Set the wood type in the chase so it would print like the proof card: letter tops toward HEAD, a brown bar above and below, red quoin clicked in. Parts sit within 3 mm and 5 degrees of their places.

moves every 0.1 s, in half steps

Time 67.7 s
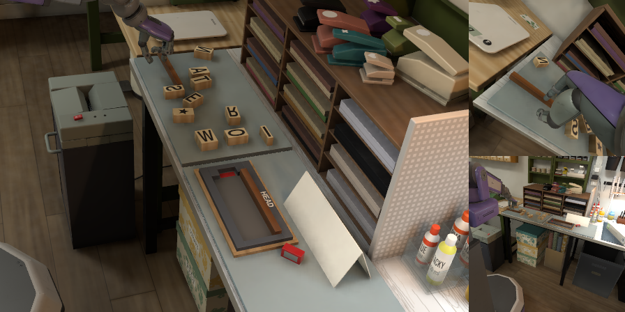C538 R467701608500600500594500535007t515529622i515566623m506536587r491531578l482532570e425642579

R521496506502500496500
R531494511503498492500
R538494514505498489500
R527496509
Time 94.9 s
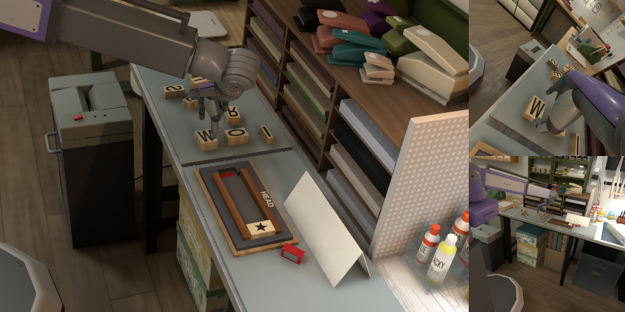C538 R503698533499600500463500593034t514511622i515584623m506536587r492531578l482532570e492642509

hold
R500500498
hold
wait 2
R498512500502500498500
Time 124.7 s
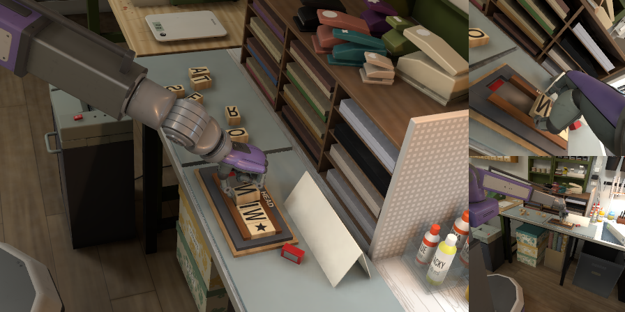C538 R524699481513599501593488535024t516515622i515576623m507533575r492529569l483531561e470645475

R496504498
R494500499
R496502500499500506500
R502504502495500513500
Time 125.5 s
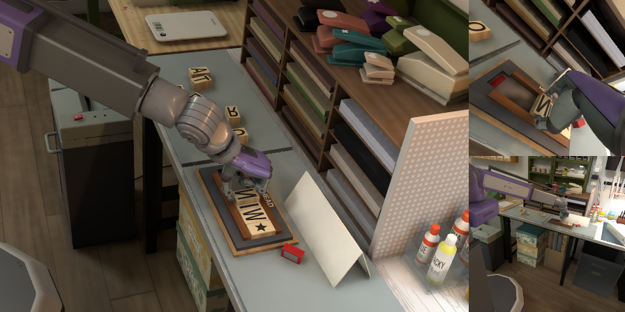C538 R525702481501600497594500535024t516515622i515576623m507533575r492529569l483531561e476644475

hold
hold
hold
R500500500t500503500i501496500r500500499
Rt501500500i500499500r500500501l500500501
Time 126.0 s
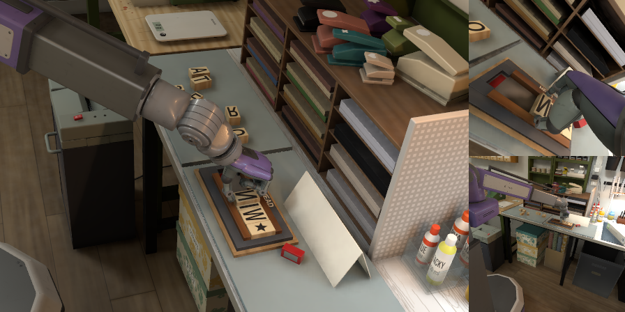C538 R525702480501600499594500535024t516515622i515576623m507533575r492529569l483531561e477645474

R498500500t500499500i500501500r499500500l499500500
R498500500r500500499l500500499
Rt500499500i500501500r500500499l501500500
R500496500t500499500i500501500l501500500
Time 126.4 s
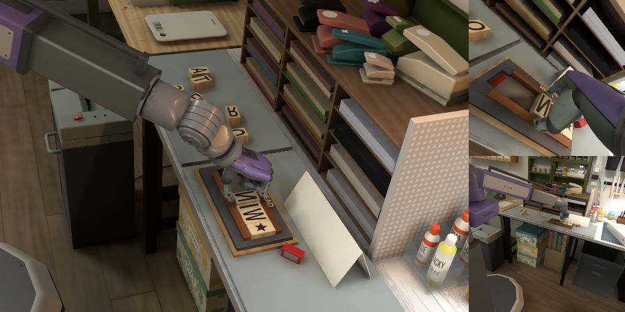C538 R525703480501600499594500535027t516514622i515578623m507533575r492529569l483530561e476645474

R500484500t500495500i500505500m500500501r500500501l500500501
R498472504t499494500i500508500m500501503r500500503l500501505
R491468527t499496500i500506500r499502505l500501506
R484470554500498500500t499500500i500502500m499503508r499502505l500501505
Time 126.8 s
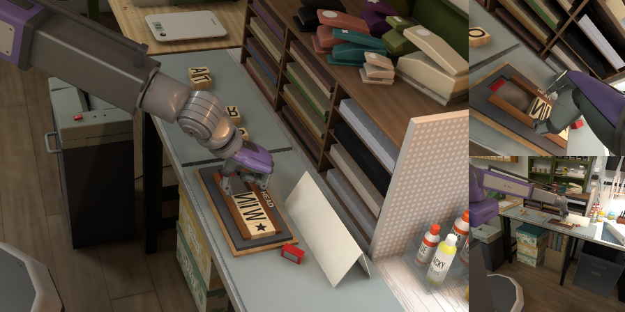C538 R524698483501600499594500535036t515508622i515585623m507534578r492530572l483531564e476641477

R478478579500496500500t500502500m499502508r499501503l500502504
R476490593500494502500t500502500m500501503r500501503l500501502
R475496601m500501503r500500502l500501502
R475498601502496500500m500501503r500500502l500500502
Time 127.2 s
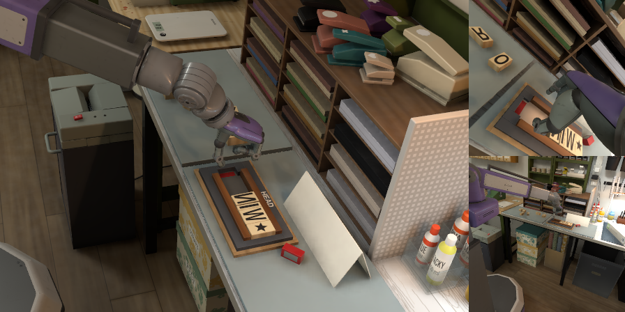C538 R520695502500600498592500538035t515510622i515584623m506535584r492531576l482532568e471638493

R475498599502494500500m500501503l500500503
R475500601502494500500l500500502
R475500599502494500500l500500502
R473498602
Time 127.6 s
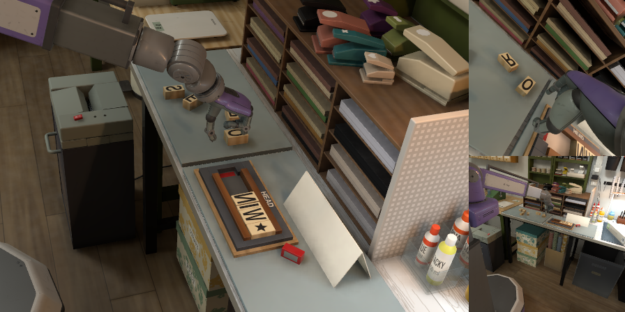C538 R514695525501600499591500542035t515511622i515584623m506536586r491531578l482532570e466638510

R473498602502496500500
R475500599502494500500
R475500599502494500500
R475498599500494502500
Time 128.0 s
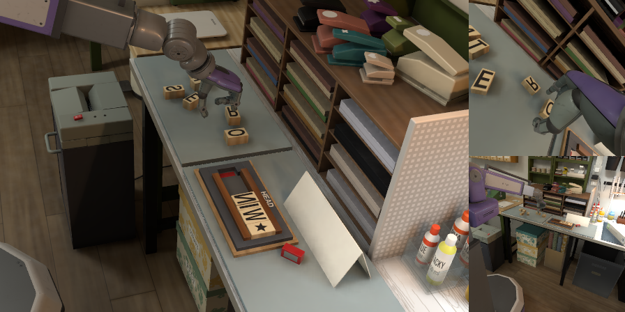C538 R509695547501600499589500545035t515511622i515584623m506536587r491531578l482532570e461638528

R473498600500494502500
R475498599502496500500
R475500599502496500500
R475500601502494500500
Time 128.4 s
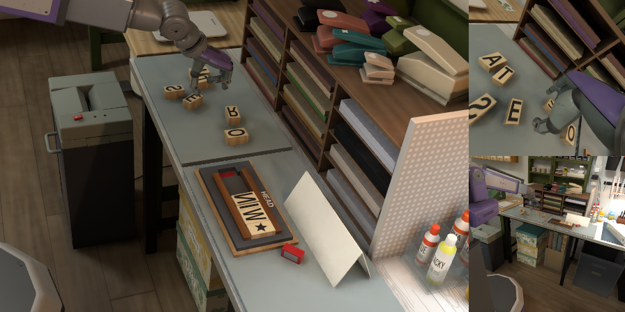C538 R503695570500600499588500548035t515511622i515584623m506536587r491531578l482532570e458638546

R475502599502494500500
R474504597502496500500
R478508579502496500500
R484510558
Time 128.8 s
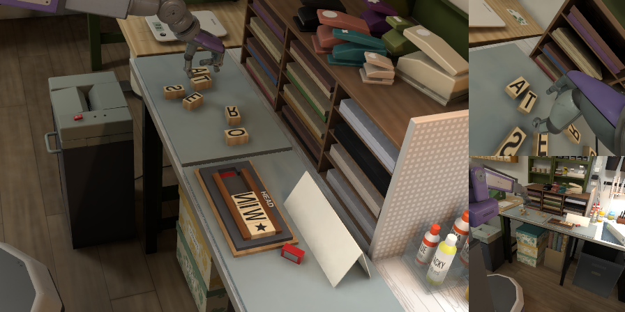C538 R498697590500600499586500551035t515511622i515584623m506536587r491531578l482532570e454639563

R491508531
R497506510
hold
hold
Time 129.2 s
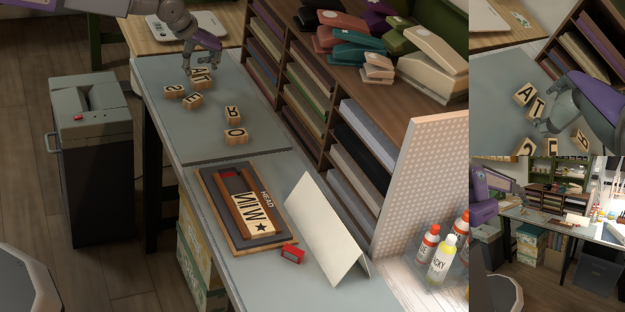C538 R497699595500600500586500552035t515511622i515584623m506536587r491531578l482532570e454641566

hold
hold
hold
R500498496
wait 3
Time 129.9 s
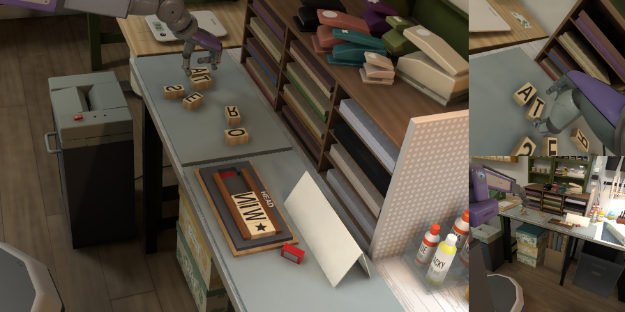C538 R497698594500600500586500552035t515511622i515584623m506536587r491531578l482532570e454641566

R500512498500500502500
R502524498
R502528498
R500524498
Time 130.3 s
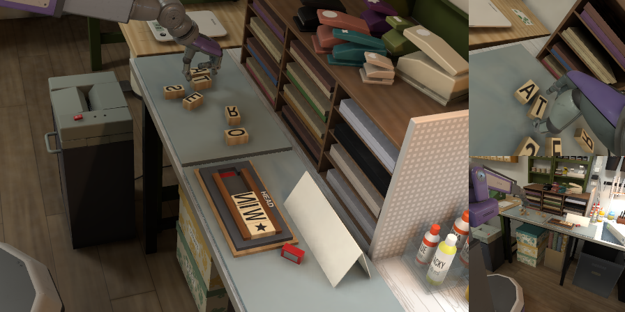C538 R497703594499600500585501552035t515511622i515584623m506536587r491531578l482532570e455644566

R498516498
R498508498
hold
R500500500
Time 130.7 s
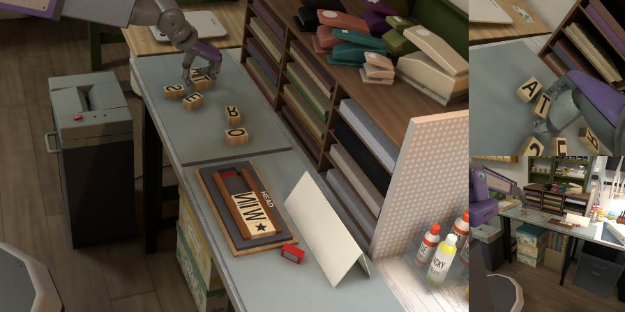C538 R497706594500600500586500552035t515511622i515584623m506536587r491531578l482532570e454647566

hold
hold
Rt500501500i500499500
Rt500505500i500496500
Ri500496500
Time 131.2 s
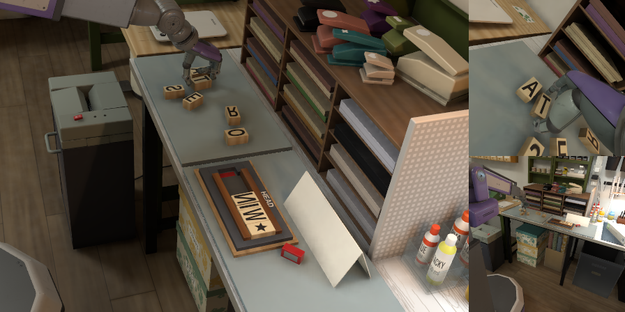C538 R497706594500600500586500552031t515513622i515582623m506536587r491531578l482532570e455647566

Ri500495500
Ri500494500
Ri500494500
Rt500498500i500499500
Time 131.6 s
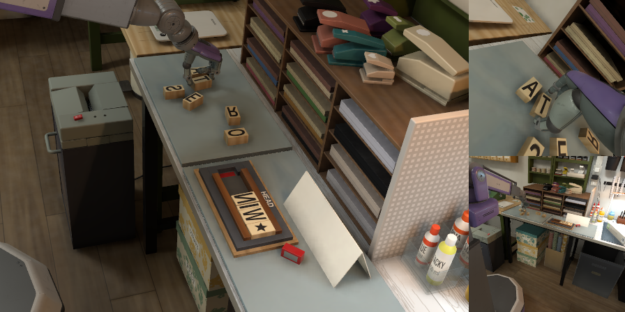C538 R497706595500600500586500552027t515514622i515577623m506536587r491531578l482532570e455647566

Rt500503499i500496500m500499499r500500498l501500499
R500496498t500506499i500495500m500498496r500499496l501500497
R500490498i500493499l502499496
R498480498t500506499i501492499m500498496r500499496l501499496
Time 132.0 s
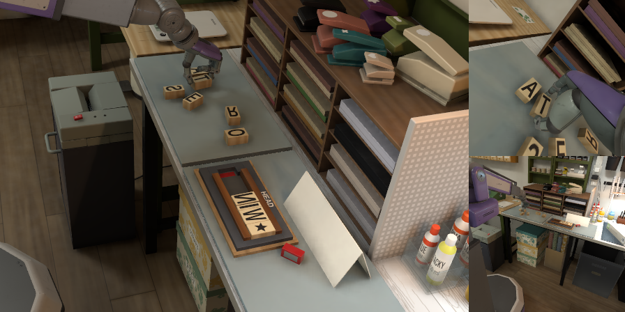C538 R497704594499600500586500552025t515515622i515576623m507535583r492531575l483531567e455646566

R498470498m500498496r500499496l501499496
R501462494i501493500m500498496r500499496
R507460469500502498500m500499496r500499496l501500497
R513464438500504498500m500500497r500499496
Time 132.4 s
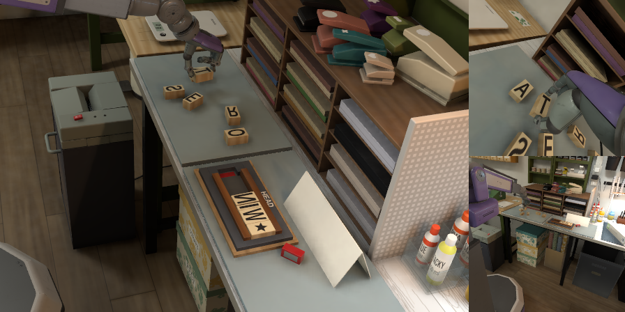C538 R498697590500600500586500551024t515516622i515576623m507533578r492529571l483531563e454640564

R519476413502504498500
R521490401502504496500m500500498r500500497
R523498397500506496500
R523498397500506496500
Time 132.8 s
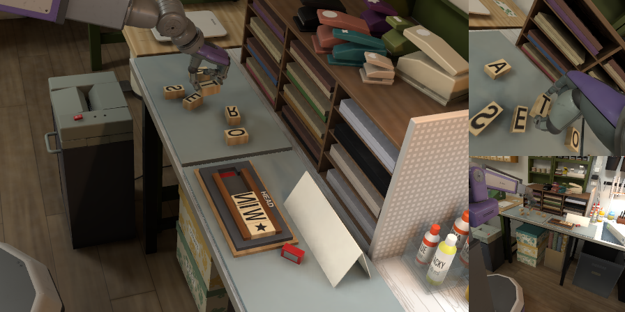C538 R503695569503600501588497548024t515515622i515576623m507533576r492529569l483531561e456638547

R525498395500506496500
R525498395500506496500
R523500393500506496500
R523500395500506496500
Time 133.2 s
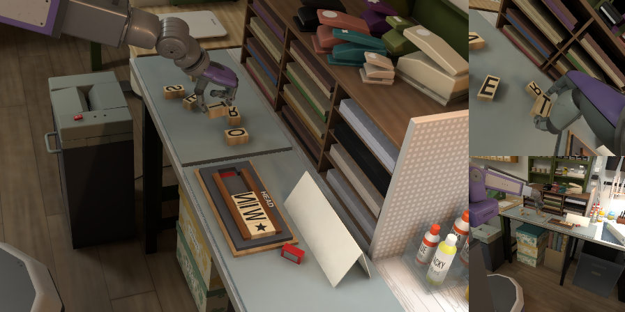C538 R509695546506600501590494544024t515515622i515576623m507533576r492529569l483531561e458639528

R523498397500506496500
R523498397500506496500
R523498395500506496500
R523500397498506496500
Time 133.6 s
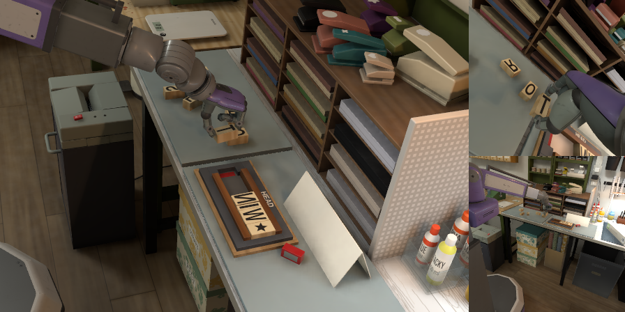C538 R514695522508600501591492540024t515515622i515576623m507533576r492529569l483531561e461639510

R523500397498506496500
R523500397500506496500
R523500395500506496500
R523502399500506496500
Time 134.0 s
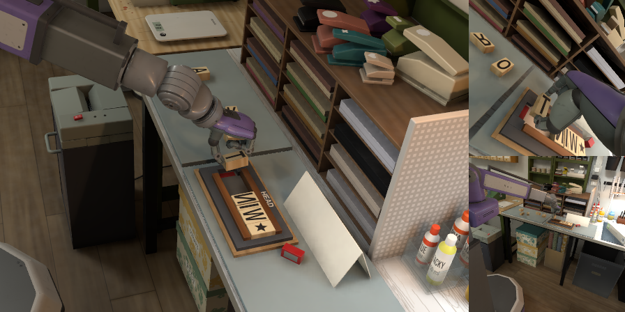C538 R519695500511599501593489536024t515515622i515576623m507533576r492529569l483531561e465641492

R519504417
R513506438498504498500
R506506467
R503504488
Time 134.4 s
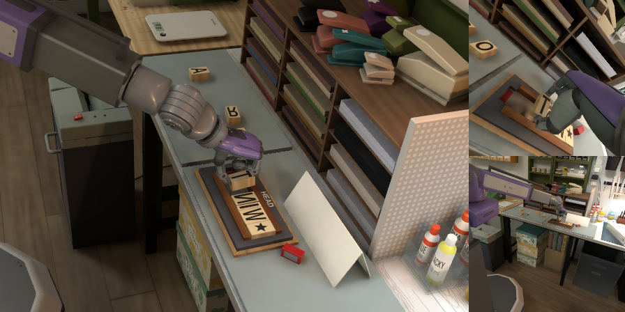C538 R522697488512599500593488534024t515515622i515576623m507533576r492529569l483531561e468642481

R500500498
hold
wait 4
R498500502
hold
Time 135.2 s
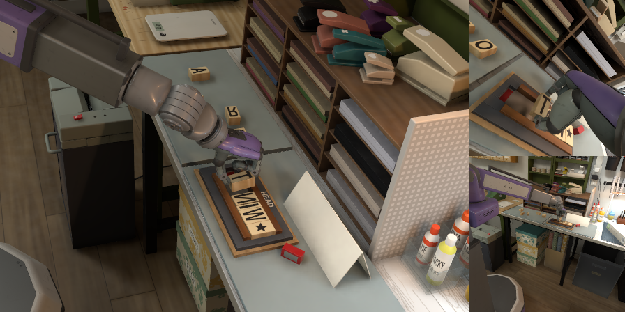C538 R522697488512599500593489534024t515515622i515576623m507533576r492529569l483531561e468643481

hold
hold
R498506500
R498514500502500498500
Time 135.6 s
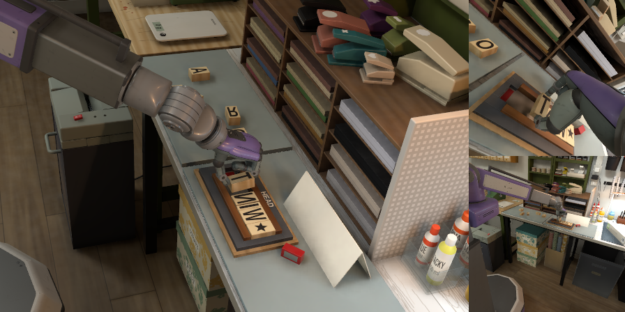C538 R522698489512599500593488534024t515515622i515576623m507533576r492529569l483531561e468643481

R498514500
R498508498
R496502498
R494500499500500502500
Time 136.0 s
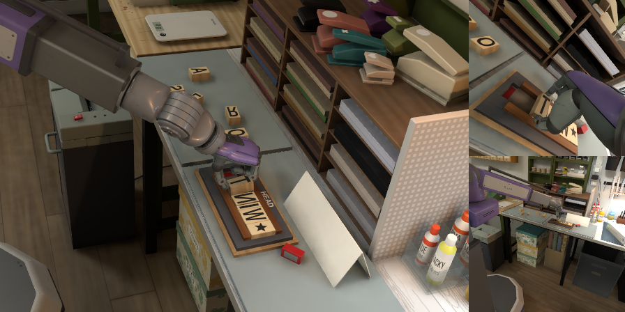C538 R521700488513599501593488534024t515515622i515576623m507533576r492529569l483531561e467645481

R496502500497500506500
R502504500495500513500
R506504497496500515500
R508504495496500515500
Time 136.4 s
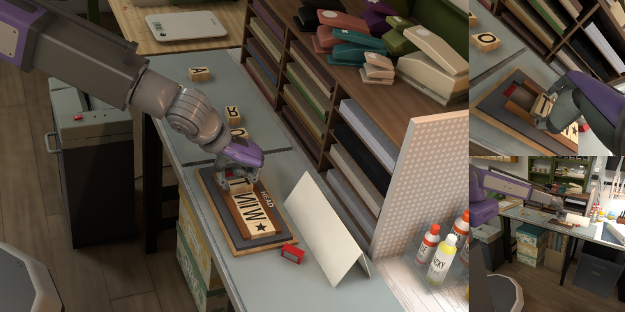C538 R522701488504600498594497534024t515516622i515577623m507533576r492529569l483531561e471644481

R508504495499500510500
R504504496
hold
R500498500502500500500
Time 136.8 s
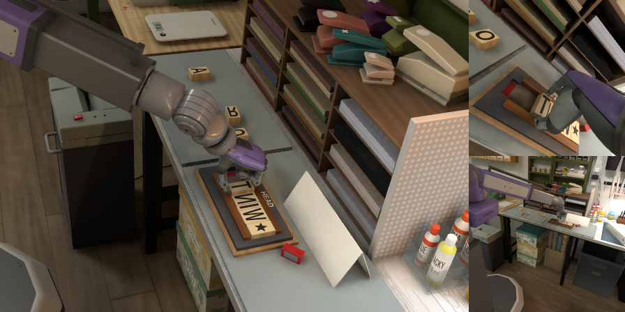C538 R522702487501600498594500534024t515516622i515577623m507533576r492529569l483531561e474644481

R500498500
hold
Rt501504500i500494500
R500500500t500501500i500498500r500500499
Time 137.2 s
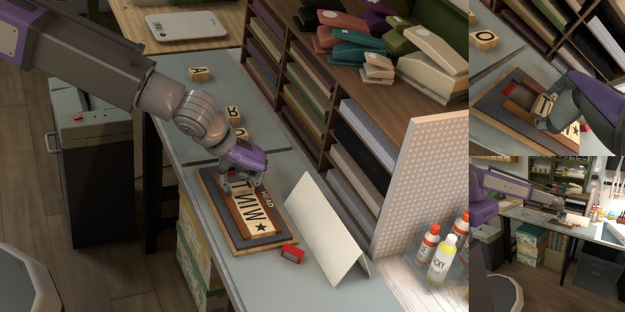C538 R522702487501600499594500534024t515515622i515577623m507533576r492529569l483531561e474644480

Rt500499500i500501500r500500501l499500500
R498500500r499500500l499500500
R498502500i500501500r500500499l501500500
R500500500t500499500i500501500r500500499l501500500
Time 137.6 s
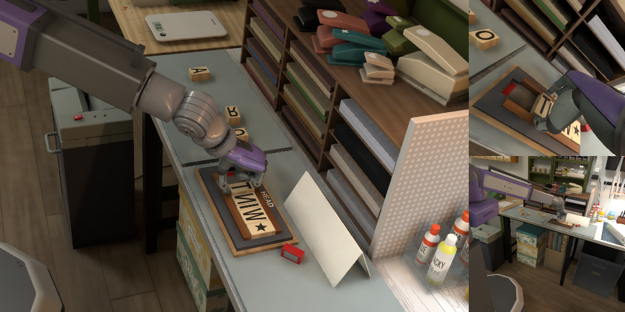C538 R522703487501600499594500534026t515514622i515578623m507533576r492529569l483530561e474645480

R500494500t500497500i500503500
R498484500t500495500i500506500m500501503r500500503l500500502
R498474502500502500500t500497500m500500505r500500504
R495470513500510500500t500499500m500500506r500500505l500500505
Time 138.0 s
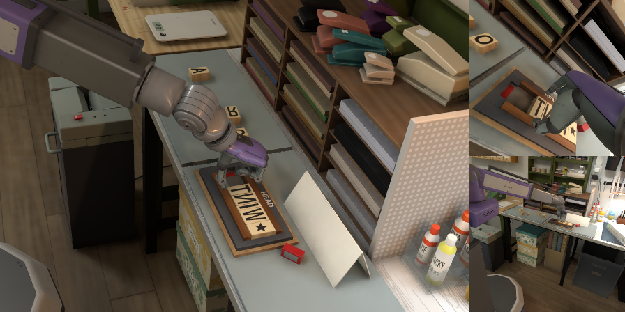C538 R522699487501600499595500533033t516510622i515584623m507533580r492529572l483530563e474642481

R490474523500520500500m500503507r499502505l500502507
R487482532502530500500m500503506r499502504l500502507
R486488538502534500500l500502504
R484492542502536500500r500500501l500501502
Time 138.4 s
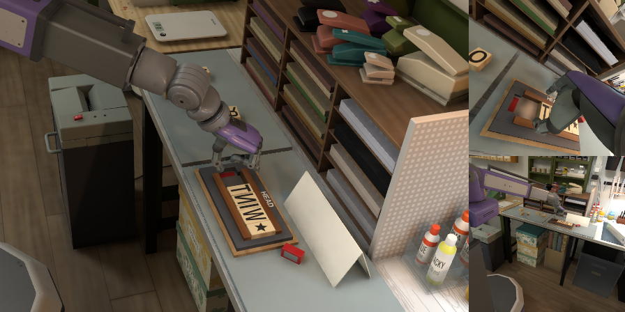C538 R520695495500600500599500511034t516511622i515584623m507536586r491531578l482532569e469639490

R483494544502538500500l500500502
R484498542502538500500
R484498542502538500500l500500501
R484498540504538500500m499501501
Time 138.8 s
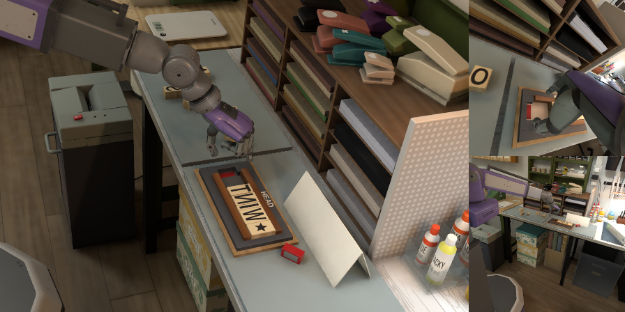C538 R517695504501600501598499482034t516511622i515584623m507536586r491531578l482532570e464638504

R484498540504538500500
R484500542502538500500
R484500542502538500500
R484498542502538500500
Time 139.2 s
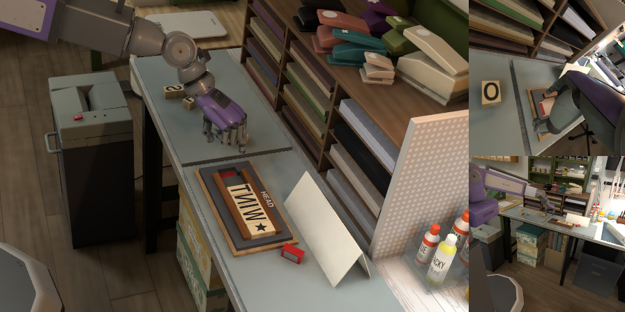C538 R513695513502600503589500455035t516511622i515584623m506536587r491531578l482532570e462638518

R484498542502538500500
R484498542502538498500
R484500540502538498500
R484500540502538500500
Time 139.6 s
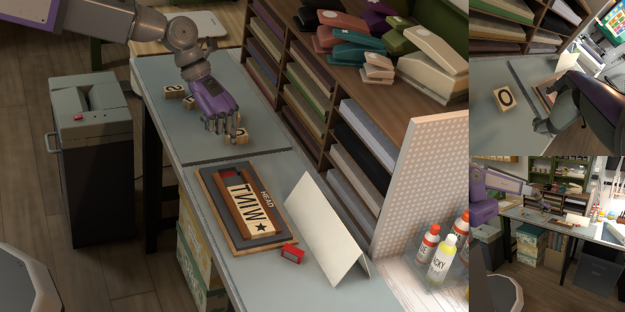C538 R510695523504600503572499431035t516511622i515584623m506536587r491531578l482532570e461638531

R484498542502536500500
R484498542502536498500
R484500542502538498500
R484500542502538500500
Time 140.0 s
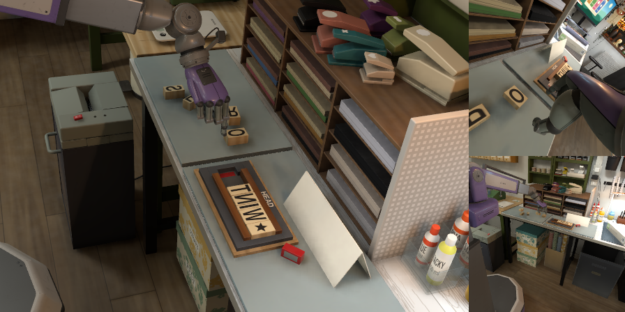C538 R507695532507600503550499413035t516511622i515584623m506536587r491531578l482532570e463638544

R484498542502538500500
R484498542502536498500
R486500540502536498500
R484500540502538500500
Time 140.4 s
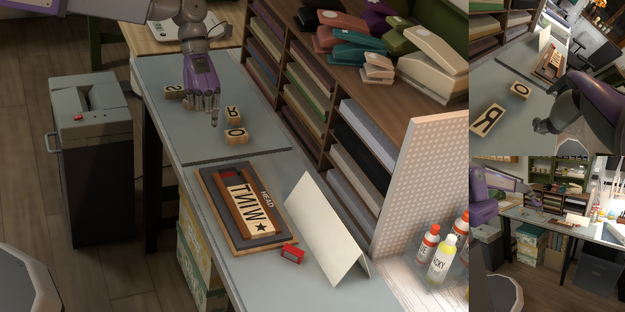C538 R504695541509600502524500403035t516511622i515584623m506536587r491531578l482532570e466639556

R484498542500538500500
R484498542500538498500
R484500542500536498500
R486500540502536498500
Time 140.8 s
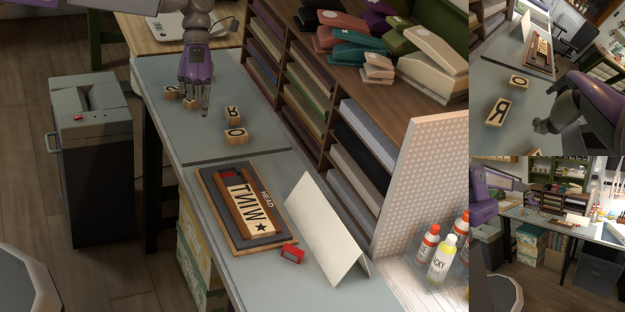C538 R500695551511599499495499400035t516511622i515584623m506536587r491531578l482532570e470639568

R486500542502538500500
R484500542500538500500
R484500540500536498500
R484502540500536498500
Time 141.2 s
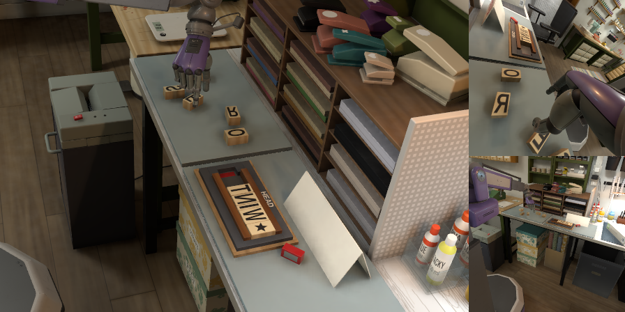C538 R497695560512599495467499406035t516511622i515584623m506536587r491531578l482532570e475640577

R484502540500538500500
R486504542500538500500
R486504540500536498500
R488506534500528498500
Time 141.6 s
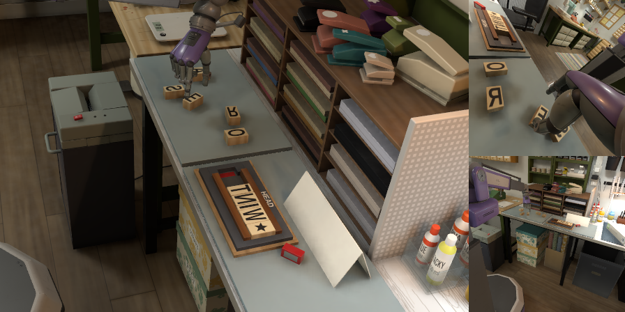C538 R494697569511599491442499418035t516511622i515584623m506536587r491531578l482532570e480641585

R489508527500520500500
R494506517
R499504506
R498502500502500500500
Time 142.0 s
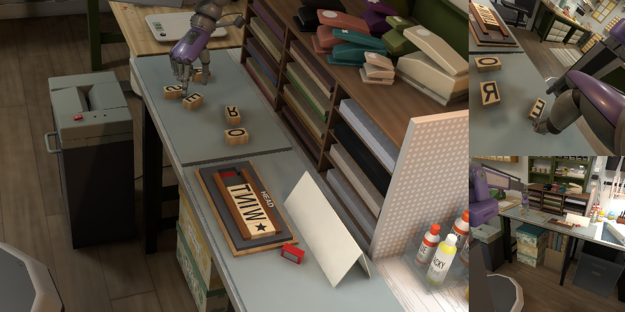C538 R493698572511599490437499422035t516511622i515584623m506536587r491531578l482532570e481643589

hold
hold
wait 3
R500498496
hold
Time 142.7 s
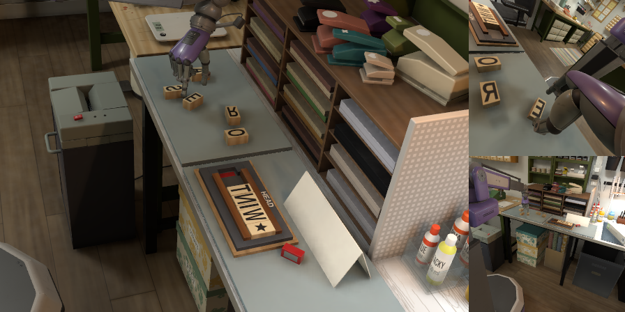C538 R493698572511599491437500422035t516511622i515584623m506536587r491531578l482532570e481643588

hold
hold
R498512496
R498526496
R500528498502502500500
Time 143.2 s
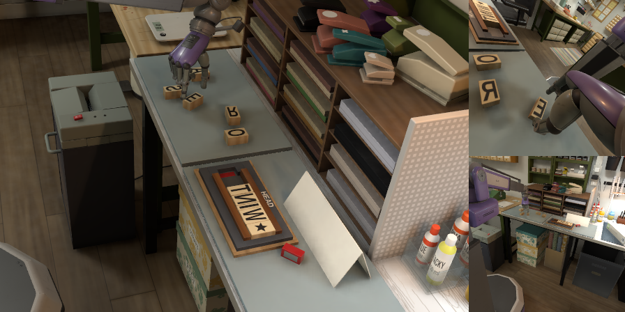C538 R493701572511599491437500422035t516511622i515584623m506536587r491531578l482532570e481646588

R500524498
R498516498500500500500
R498508498
hold
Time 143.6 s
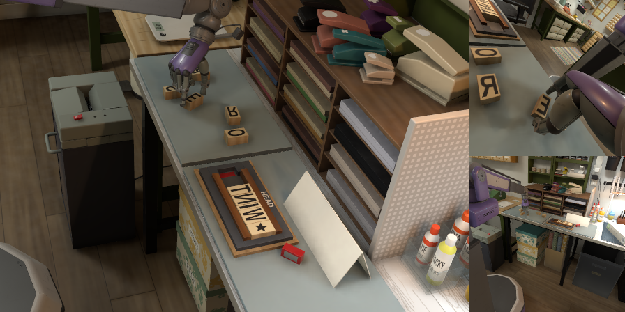C538 R493705572511599491437500422035t516511622i515584623m506536587r491531578l482532570e481649588

R500500498
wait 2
Rt500501500i500499500
Rt500505500i500496500
Ri500496500
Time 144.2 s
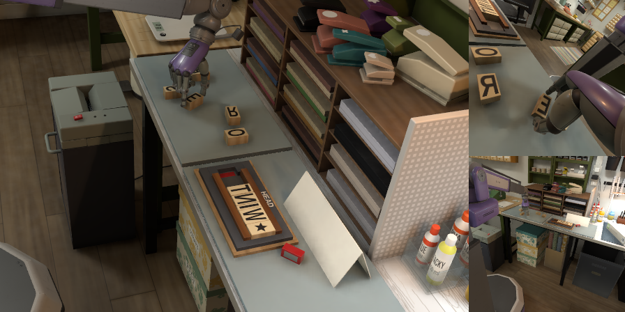C538 R493706572511599491437500422031t516513622i516582623m506537587r491531578l482532570e481649588

Ri499495500
Ri499494500
hold
Rt499498500i500501500
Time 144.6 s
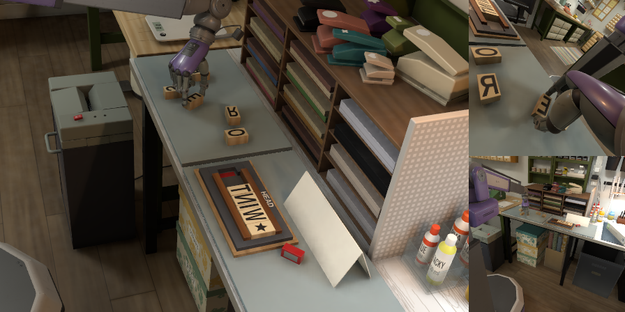C538 R493706572511599491437500422028t515514622i515577623m506537587r491531578l482532570e481649588

Rt500503500i501497500m500499498r500500498l500500499
R500496498t500505499i501495500m501498496r500499496l501500497
R500484498i500493500m501498496l501499496
R500472498t500506499m501498496r500499496l502499496
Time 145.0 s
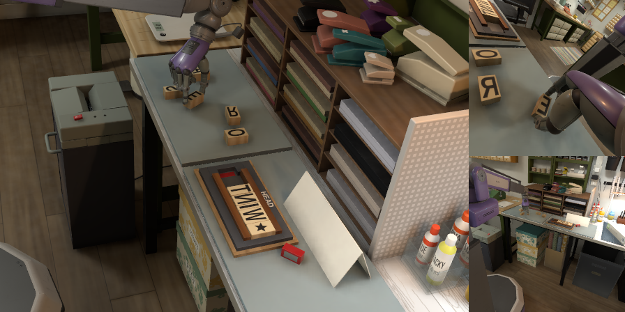C538 R493704572511599491437500422025t515515622i515577623m507535584r491530575l482531567e481648588

R499462492500492500500t500507499i500492499m500498496r500499496l501499496
R502458486500484500500t500508499i501491499m500498496r500499496
R507466475500474502500m500499496r500499496l501500498
R510478465498466502500
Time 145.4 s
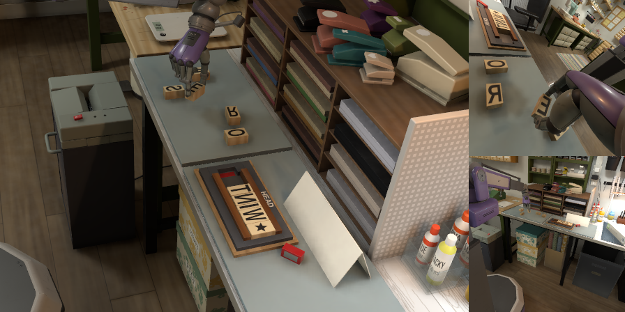C538 R494696568511599493449499414024t515515622i515576623m507533579r492529571l483531563e479641586

R512486460498464500500m500500497r500500496l501500499
R512492460498462500500
R512496460498462500500
R514496458498462500500
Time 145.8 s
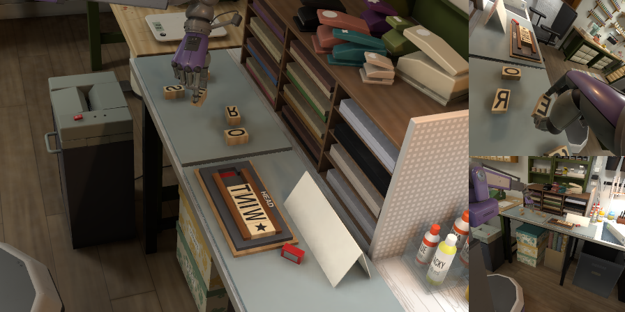C538 R497695560512599495476498403024t515515622i515576623m507533577r492529570l483530561e473640579

R514496458498462500500
R512498460498462500500
R512500460498462500500
R512498459498462500500
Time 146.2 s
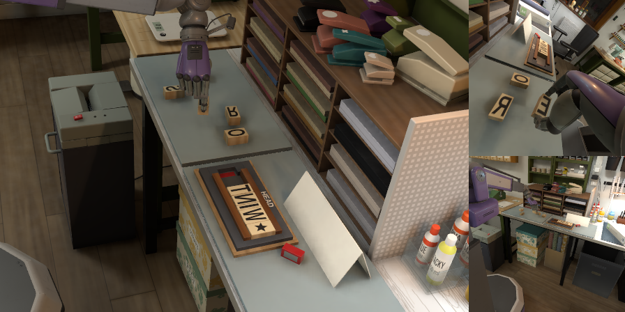C538 R500695551512599497505496400024t515515622i515576623m507533577r492529570l483530561e468640571

R512498459498462498500
R512498460498464498500
R512498460500464498500
R512498459500462498500
